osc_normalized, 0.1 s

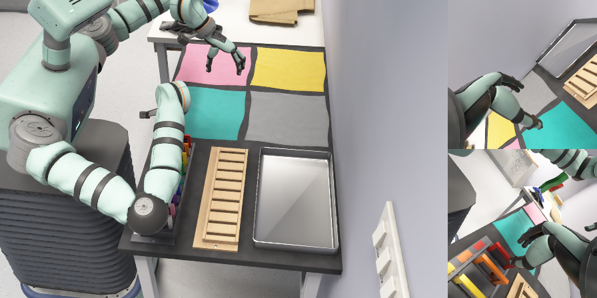R 386 28 115, 2 4 -100, -11 99 4, 31, tips 12 18 105, 18 61 105, 4 61 105. L 503 138 230, 0 0 -100, -100 0 0, 71, tips 13 3 105, 18 -80 106, 3 -82 105. Base. Camera 628 -935 973, -8 71 -70, 99 11 0

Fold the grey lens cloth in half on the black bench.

[0.039, -0.003, 0.029, 0.000, -0.006, -0.014, -0.46, 0.000, -0.014, 0.000, 0.000, 0.016, 0.000, 0.000, 0.018, 0.000, 0.029, 0.002, -0.022, 0.000, 0.000, 0.000, -0.62, 0.001, -0.009, 0.000, 0.000, 0.000, 0.000, 0.000, 0.000, 0.000, 0.000, 0.000, 0.000]
